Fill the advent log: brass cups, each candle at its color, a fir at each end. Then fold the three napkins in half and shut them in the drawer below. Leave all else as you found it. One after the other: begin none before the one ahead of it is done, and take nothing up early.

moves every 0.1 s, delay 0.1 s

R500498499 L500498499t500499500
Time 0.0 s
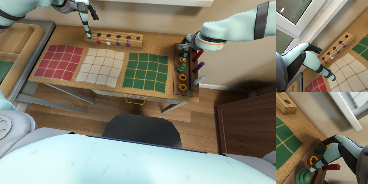C572 R555600336500600500511500599080t513490603i518589604m503590605e601508281 L455569340500600500488500401081t513510603i518411604m503411605e386544287 E507559

R500494499 L503499498500501500500t500494501i500506501m500506500
R501488499 L507500496500502500500t500489501i500511501m500512500
R501481498 L513501494500504500500t500485501i500512501m500512500
R501474497 L518502492500506500500i500511500m500512500
R503470496 L521502490501507500500t500495500i500502500m500501500
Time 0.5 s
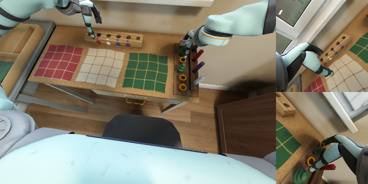C572 R555594336500600500511500599080t513490603i518589604m503590605e601505279 L459570339500600499484499401064t513498605i518423606m504422605e387545289 E507559

R507468496 L523502489501507500500t501485499i500510500m500506500
R514470495 L525504489500508500500t500499500i500502500m500503500
R523475493e520496476 L526504489500509500500t500490500i500506500m500504500
R529480492e526504474 L525503489500508500500t499505500i500498500
R532482492e528509472 L525503489500508500500
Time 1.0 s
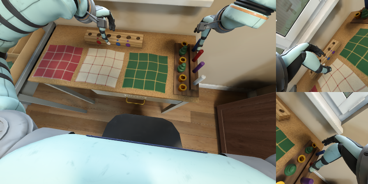C572 R563579334500600500511500599080t513490603i518589604m503590605e608498268 L472573334500600500469500405047t513488605i518430606m504428605e394548295 E507559

R533482491e525509471 L525503488500508500500
R532482491e521508471 L525504488500508499500t500503500
R528484492e517510476 L522503490500508499500
R522487494e514510481 L517502492500506500500
R516489496e508506488 L512501494500504500500
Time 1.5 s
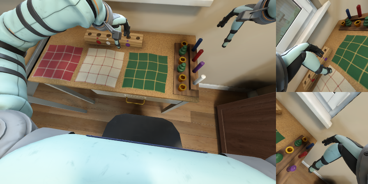C572 R580570330500600500511500599080t513490603i518589604m503590605e621503251 L485575328500600500455500411053t512493605i518428606m504428605e402552301 E507559

R510493497e503500493 L507501496500503500500
R504496498e501500498 L503500498
hold
R500498499
hold
hold
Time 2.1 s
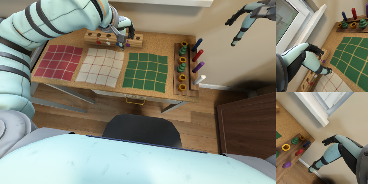C572 R584568329500600500511500599080t513490603i518589604m503590605e624505247 L488576327500600500452500412053t512493605i518428606m504428605e406553303 E507559

hold
L499498498
R498497498 L499497498
L499497498
hold
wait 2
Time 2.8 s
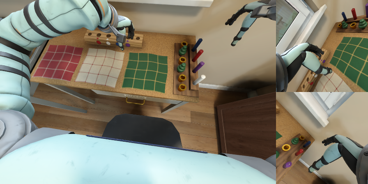C572 R584568329500600500511500599080t513490603i518589604m503590605e624505247 L488575327500600500452500412053t512493605i518428606m504428605e405553303 E507559

B501500496
B506501483
B511502466
B516502452
B519502442
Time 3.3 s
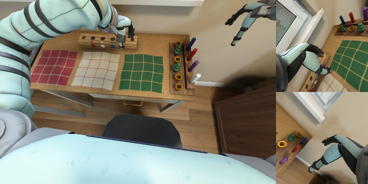C571 R584568329500600500512500599080t513490603i518589604m503590605e624505249 L488575328500600500452500412053t512493605i518428606m504428605e404553301 E507559

B521502438
B520502440
B517502447
B513502460
B508501476
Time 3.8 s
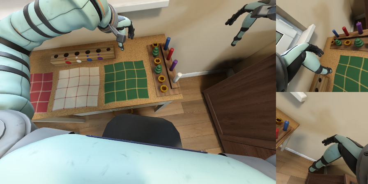C572 R584568328500600500511500599080t513490603i518589604m503590605e623505247 L488575327500600500452500412053t512493605i518428606m504428605e404552300 E507559

hold
hold
hold
hold
hold
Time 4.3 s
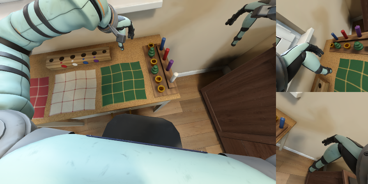C572 R584568329500600500511500599080t513490603i518589604m503590605e624505247 L488575327500600500452500412053t512493605i518428606m504428605e405553303 E507559

hold
hold
hold
L504500494500502500500
L509502489500504500500
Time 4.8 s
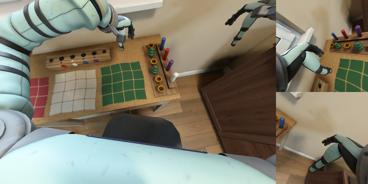C572 R584568329500600500511500599080t513490603i518589604m503590605e624505247 L488575327500600500452500412053t512493605i518428606m504428605e405553303 E507559

L515503485500505500500
L519504480500507500500
L523505476500509500500
L525506474500509499500
L525506474500509499500
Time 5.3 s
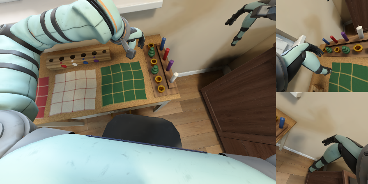C572 R584568329500600500511500599080t513490603i518589604m503590605e624505247 L499579317499600500441500419053t512493605i518428606m504428605e412554306 E507559

L525506474500510500500e526512507
L525507473500510500500
L525507473500510499500
L525506474500509499500
L524507474500509500500
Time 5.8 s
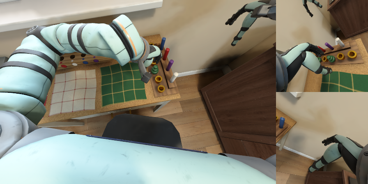C572 R584568329500600500511500599080t513490603i518589604m503590605e624505247 L513583303500600501427500432053t512493605i518428606m504428605e427559310 E507559

L522512477500508500500
L519518482499506500500e520522495
L515524487e514528491
L511529491500501499500
L508526494
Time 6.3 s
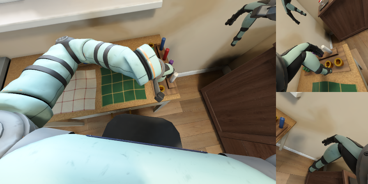C572 R584568329500600500511500599080t513490603i518589604m503590605e624505247 L524594293499600500420499440053t512493605i518428606m504428605e440568310 E507559

L506521495
L504514497
L502507498
L500502499
hold
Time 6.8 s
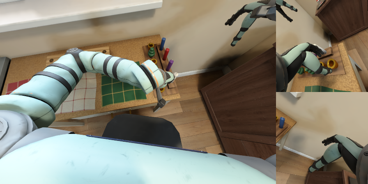C572 R584568329500600500511500599080t513490603i518589604m503590605e624505247 L528603292500600500420500440053t512493605i518428606m504428605e442577306 E507559

hold
L499501499
L499505499
L499508499
L499510499
L499512499
